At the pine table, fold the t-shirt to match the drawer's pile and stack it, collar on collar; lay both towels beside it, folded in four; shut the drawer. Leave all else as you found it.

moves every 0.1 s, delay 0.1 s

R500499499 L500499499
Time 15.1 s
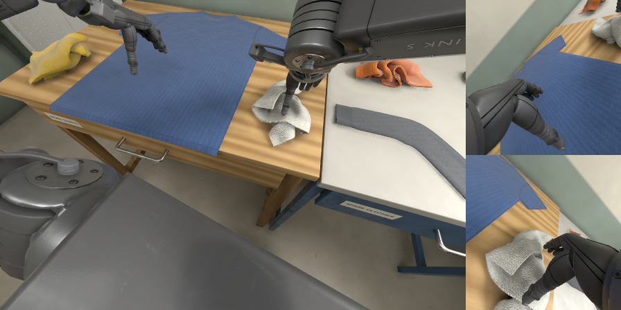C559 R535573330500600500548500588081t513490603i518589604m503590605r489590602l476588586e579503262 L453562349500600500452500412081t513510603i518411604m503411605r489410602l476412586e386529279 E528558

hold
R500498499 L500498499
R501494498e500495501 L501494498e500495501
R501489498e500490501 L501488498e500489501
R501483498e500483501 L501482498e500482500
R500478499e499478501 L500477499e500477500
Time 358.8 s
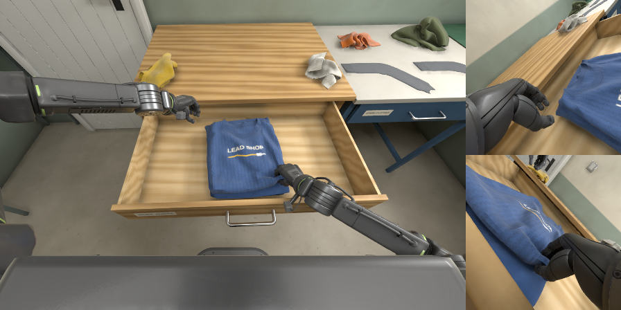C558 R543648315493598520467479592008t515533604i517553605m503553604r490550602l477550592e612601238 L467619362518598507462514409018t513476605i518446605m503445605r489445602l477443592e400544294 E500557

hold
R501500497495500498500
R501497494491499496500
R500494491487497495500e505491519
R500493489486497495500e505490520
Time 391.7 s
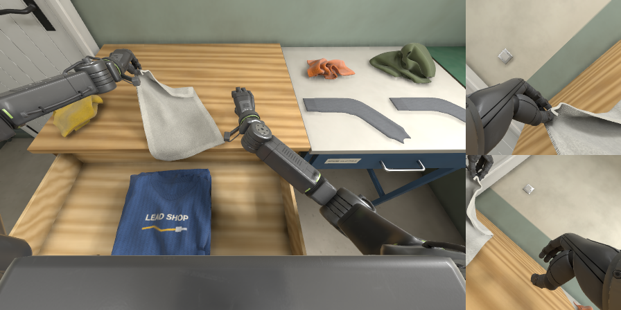C558 R504612373484564575486424563032t513517604i518562605m504561605r489562602l477563592e571614275 L419594395500582557500557418002t513471606i518456606m503456606r489461603l477460592e390556283 E500557

L517499497 B501512500
L517499497 B501513500
L518499496 B501514500
L519499497 B502515500
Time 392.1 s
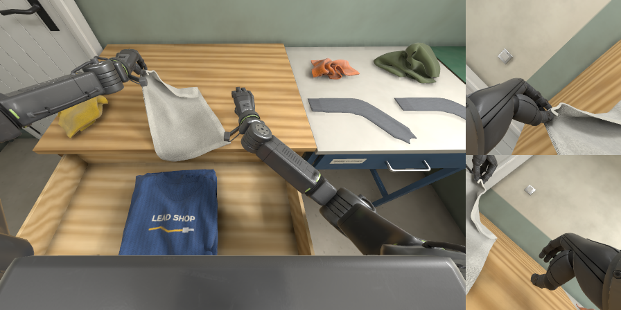C558 R504612373484564575486424563032t513517604i518562605m504561605r489562602l477563592e571614275 L424594395500582557500557418002t513471606i518456606m503456606r489461603l477460592e391557284 E500557

L520499497 B502515500
L521499497e507499508 B501515499
L522499497 B501516499
L523498496 B502517500
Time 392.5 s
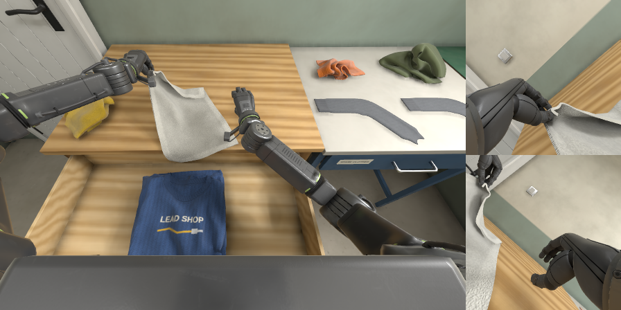C558 R504612373484565575486424563032t513517604i518562605m504561605r489562602l477563592e572614275 L430595394500582557500557418002t513471606i518456606m503456606r489461603l477460592e393557285 E500557

L522499497 B502517500
L522500497 B501516500
L522499497 B501516500
L524498496 B502517500
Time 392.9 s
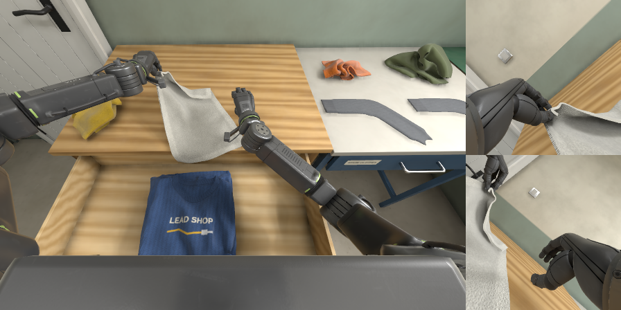C558 R504613373484565575486424563032t513517604i518562605m504561605r489562602l477563592e572614275 L437595393500582557500557418002t513471606i518456606m503456606r489461603l477460592e395558288 E500557

L523498496 B502517499
L522500497 B501517499
L522499497e509499508 B501516500
L522498496e509499508 B502516500
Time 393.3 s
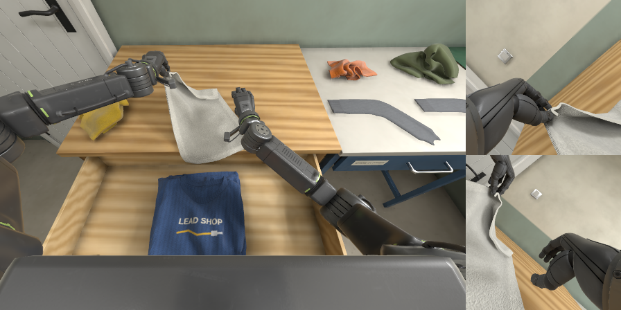C558 R504613373484565575486424563032t513517604i518562605m504561605r489562602l477563592e572614275 L445595392500582557500557418002t513471606i518456606m503456606r489461603l477460592e397558290 E500557

L521498496e510499509 B502516500
L521500497e511500510 B501515500
L520499497 B501514500
L520498497 B501514500
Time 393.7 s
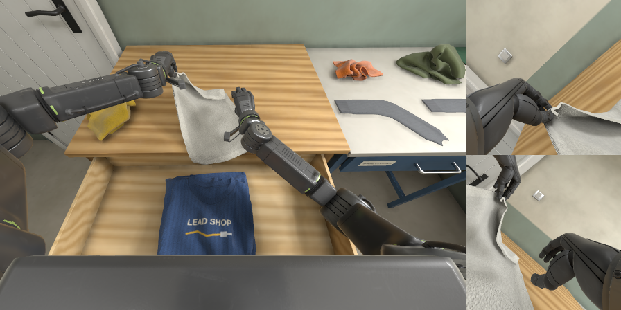C558 R504612373484564575486424563032t513517604i518562605m504561605r489562602l477563592e572613275 L451594392500582557500557418002t513471606i518456606m503456606r489461603l477460592e400558293 E500557

L519499497 B502513499
L517499497 B502512499
L516500498 B501512500
L515499498 B501511500
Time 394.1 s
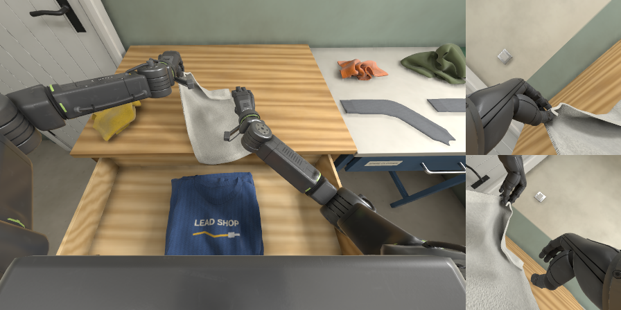C558 R504612373484564575486424563032t513517604i518562605m504562605r489562602l477563592e571613275 L457594391500582557500557418002t513471606i518456606m503456606r489461603l477460592e403558295 E500557

L513498497 B501510500
L513499497 B501509500
L512499498 B500508500
L510499498 B500507500
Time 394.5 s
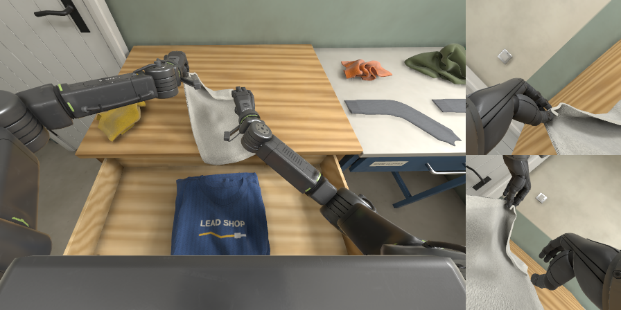C558 R504612373484564575486424563032t513517604i518562605m504562605r489562602l477563592e571613275 L461594391500582557500557418002t513471606i518456606m503456606r489461603l477460592e405558297 E500557

L509498498 B501506500
L508499498 B501505500
L506500499500499500500 B500503500
L504499499 B500502500
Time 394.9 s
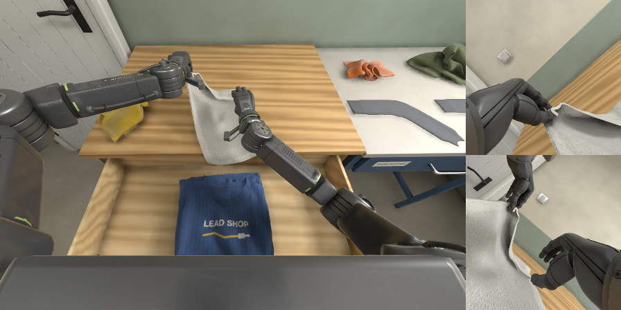C558 R504612373484564575486424563032t513517604i518562605m504562605r489562602l477563592e571613275 L464594390500582557500557418002t513471606i518456606m503456606r489461603l477460592e406559298 E500557

L503498498
hold
hold
hold
R491501506500495500500
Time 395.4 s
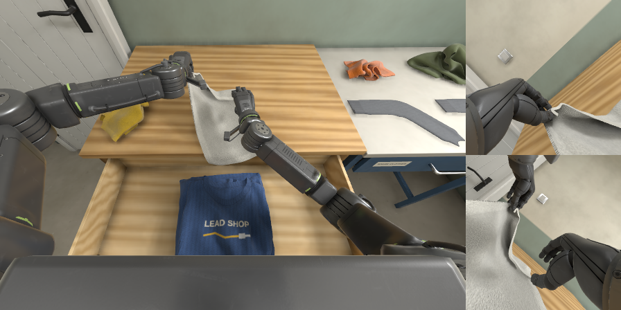C558 R504612373484564575486424563032t513517604i518562605m504562605r489562602l477563592e571613276 L465594390500582557500557418002t513471606i518456606m503456606r489461603l477460592e407559298 E500557

R481504513500490500500
R474506519500486500500
R472506521500485500500
R471506521500484501500
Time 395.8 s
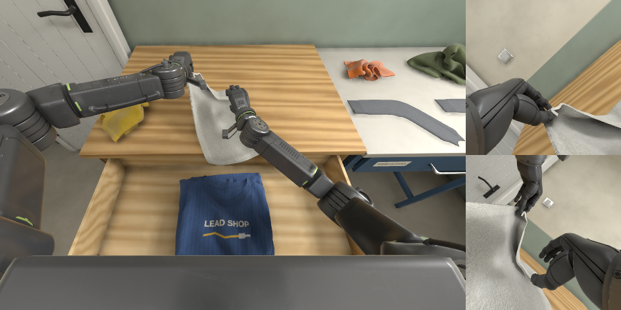C558 R498613377476564573479424561032t513517604i518562605m504562605r489562602l477563592e569611279 L465594390500582557500557418002t513471606i518456606m503456606r489461603l477460592e407559298 E500557

R472506520500485501500
R480504514500489501500
hold
R496499502500497500500
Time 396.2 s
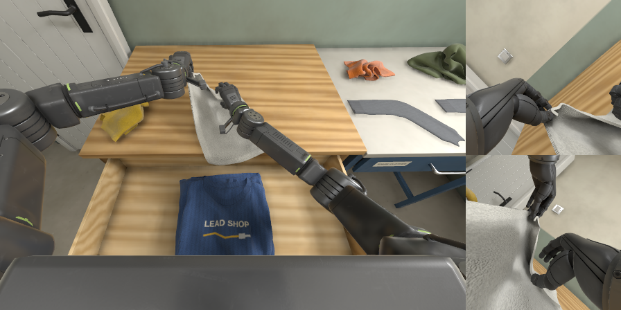C558 R489616383466564568471423557032t513517604i518562605m504562605r489562602l477563592e564607286 L465594390500582557500557418002t513471606i518456606m503456606r489461603l477460592e407559298 E500557

hold
hold
R501500499
R494501502e493497504
R483503509e479494509
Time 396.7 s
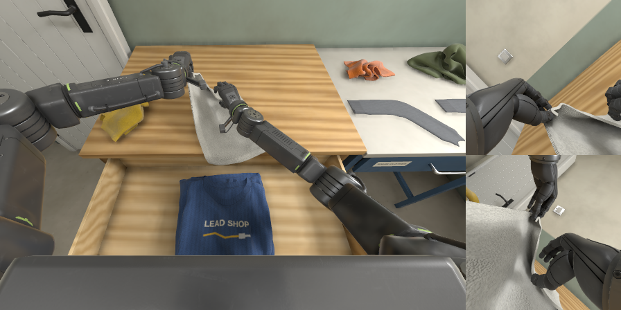C558 R489615384464564568470424557032t513517604i518562605m504561605r489562602l477563592e564605287 L465594390500582557500557418002t513471606i518456606m503456606r489461603l477460592e407559298 E500557

R478504515e470492511
R483503518e470491511
R491502519
R497500519
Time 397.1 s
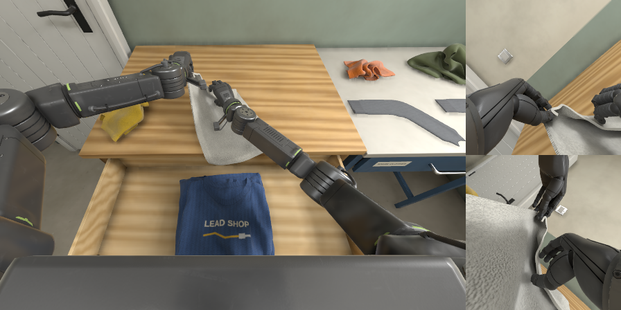C558 R483617388464564568470424557032t513517604i518562605m504562605r489562602l477563592e557603290 L465594390500582557500557418002t513471606i518456606m503456606r489461603l477460592e407559298 E500557

R503500516
R510500511
R515500507
R520500505
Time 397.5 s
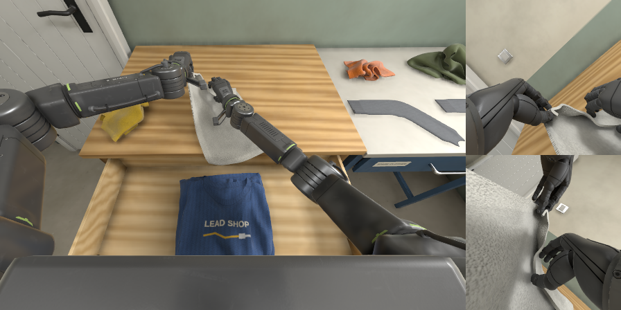C558 R483617394464564568470424557032t513517604i518562605m504561605r489562602l477563592e552601292 L465594390500582557500557418002t513471606i518456606m503456606r489461603l477460592e407559298 E500557

R521500504
R522499502
R522499501
R522498500
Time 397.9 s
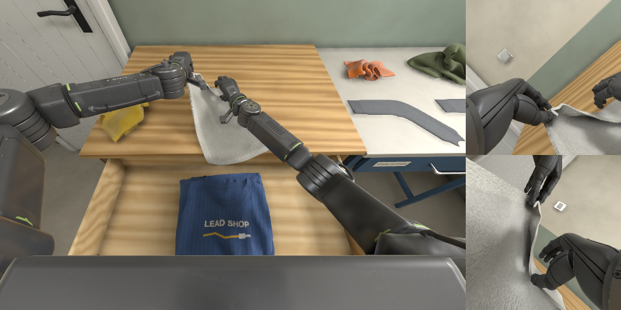C558 R490618396464564568470424557032t513517604i518562605m504562605r489562602l477563592e556601292 L465594390500582557500557418002t513471606i518456606m503456606r489461603l477460592e407559298 E500557

R522498500
R522498500
R518499499
hold
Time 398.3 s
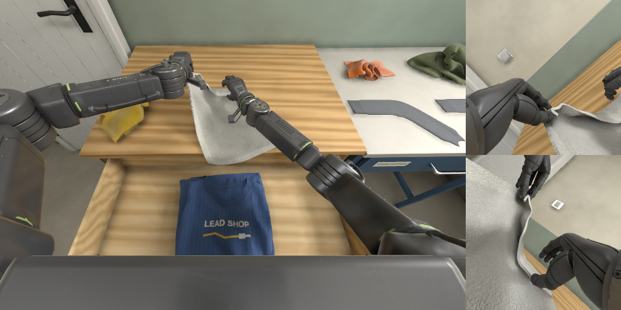C558 R497618396464564568470424557032t513517604i518562605m504561605r489562602l477563592e562600292 L465594390500582557500557418002t513471606i518456606m503456606r489461603l477460592e407559298 E500557

hold
R502499499
hold
hold
R511493490 L505487497502500500500
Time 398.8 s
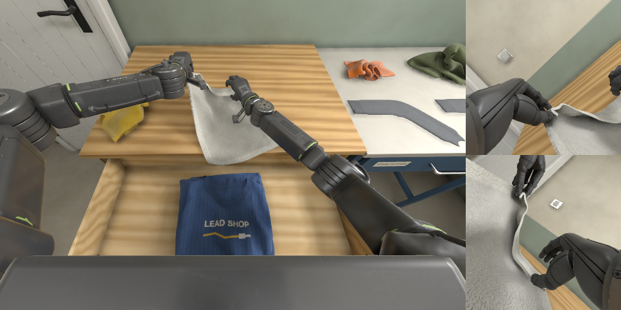C558 R499618396464564568470424557032t513517604i518562605m504561605r489562602l477563592e564600292 L465594390500582557500557418002t513471606i518456606m503456606r489461603l477460592e407559298 E500557

R521489480 L509475496503500500500
R527487473 L514466494504501500500
R528487471500499500500 L516464494505502500500
R525490473500498500500e541491490 L516466494505502500500e504487503
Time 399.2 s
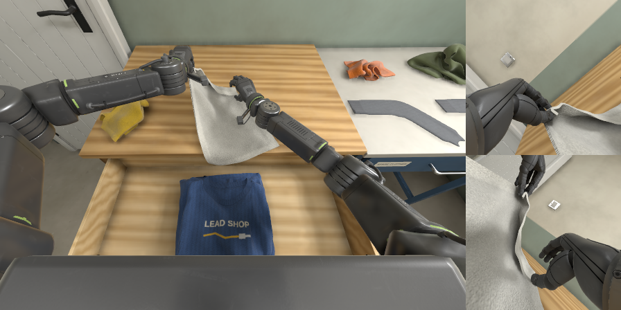C558 R504615391465564568470423557032t513517604i518562605m504562605r489562602l477563592e574599290 L467588389500581559500559419002t513471606i518456606m503456606r489461603l477460592e407557298 E500557

R521492476500497500500e536489491 L516468494505503500500
R517494478500496500500e530490491 L517470494504504500500
R514495480500496500500e526490492 L518471494504505500500
R513496480500495500500e523490492 L518472494504505500500
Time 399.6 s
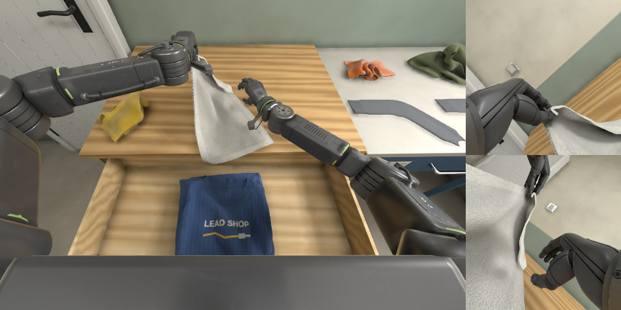C558 R511612384463564567469423556032t513517604i518562605m504562605r489562602l477563592e586596287 L472577388502577563498563423002t513471606i518456606m503456606r489461603l477460592e408553299 E500557

R513496481500495500500 L517472494505505499500
R513496481500495500500 L517472494505505499500
R513496481500496500500 L518472494505505499500
R512496482500496500500 L518472494504505500500
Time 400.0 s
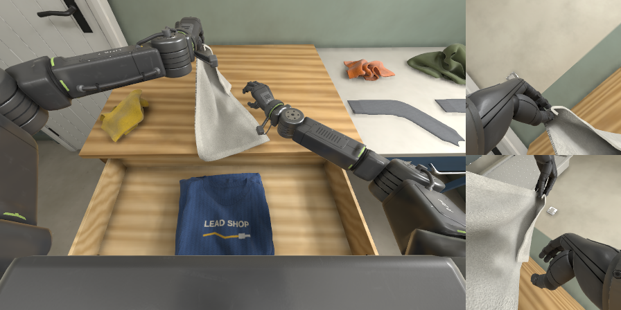C558 R516611377460564565466423554032t513517604i518562605m504561605r489562602l477563592e594593283 L478568387506574567494567426002t513471606i518456606m503456606r489461603l477460592e409550300 E500557

R511496482500496500500 L517474494504505500500
R508497487 L512481495
hold
hold
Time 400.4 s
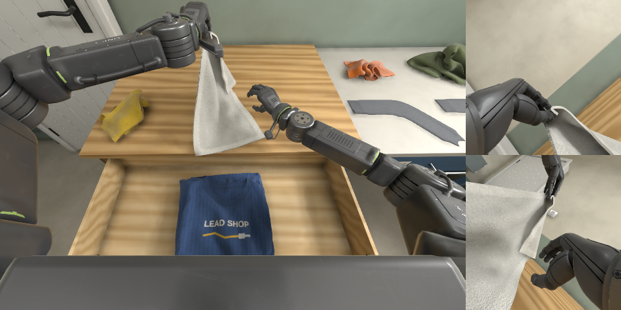C558 R519610372457564563464423553032t513517604i518562605m504561605r489562602l477563592e599592280 L484560385510571570490570430002t514471606i518455606m503456606r489461603l477460592e410547301 E500557

hold
hold
hold
hold
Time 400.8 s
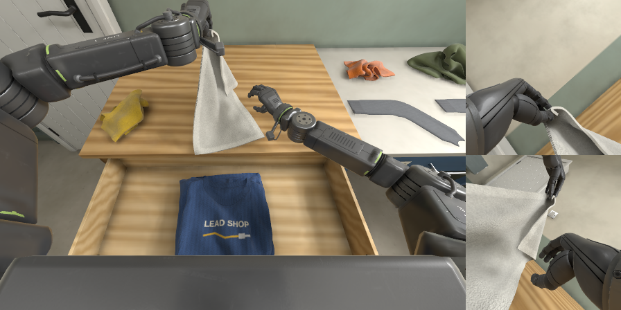C558 R520610371457564563463423553032t513517604i518562605m504562605r489562602l477563592e600592279 L484559385510571570490571430002t514471606i518455606m503456606r489461603l477460592e411547301 E500557

L499499498
R499499499
hold
L499499499
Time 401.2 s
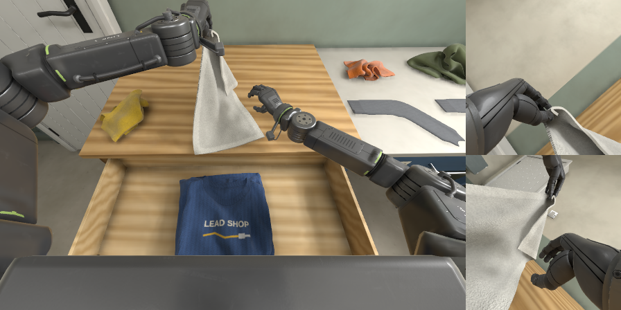C558 R519610371457564563463423553032t513517604i518562605m504561605r489562602l477563592e600592279 L484559385510571570490571430002t514471606i518455606m503456606r489461603l477460592e410547301 E500557

hold
hold
hold
R495497499499505504500t500497500i500503500m500503500r500502500l500503500
R491494500497510508500
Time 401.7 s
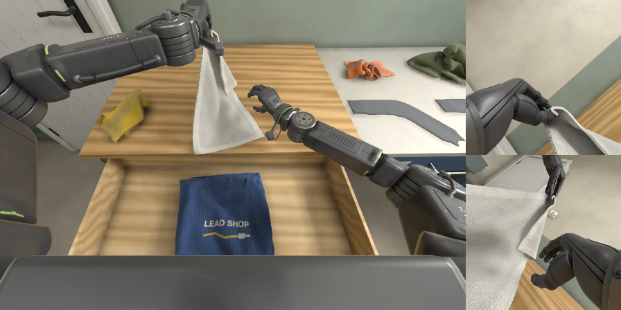C558 R519610371457564563464423553032t513517604i518562605m504562605r489562602l477564592e600592279 L484559385510571570490571430002t514471606i518455606m503456606r489461603l477460592e410547301 E500557

R487493500496514510500i500502500r500502500
R485492500496515511500
R485493500496516511500
R485492501496516511500
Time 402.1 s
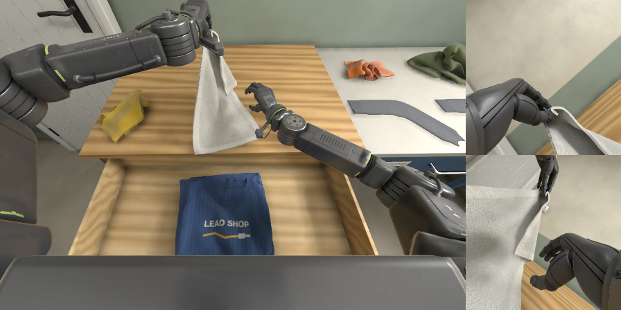C558 R515608372459562567481423560037t512515604i518564605m504564605r489564602l477566592e596594280 L484559385510571570490571430002t514471606i518455606m503456606r489461603l477460592e410547301 E500557

R486492501496516511500
R486492501496516511500
R485492501496516511500
R485492501495516511500
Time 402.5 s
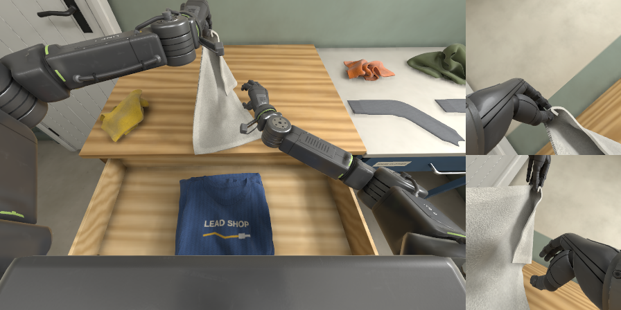C558 R511606373464561571502425566037t512515604i518564605m504564605r489564602l477566592e589599282 L484559385510571570490571430002t514471606i518455606m503456606r489461603l477460592e410547301 E500557

R485492501496516512500
R486493501496516512500e467510508
R486495502497516512500
R487496504497516511500
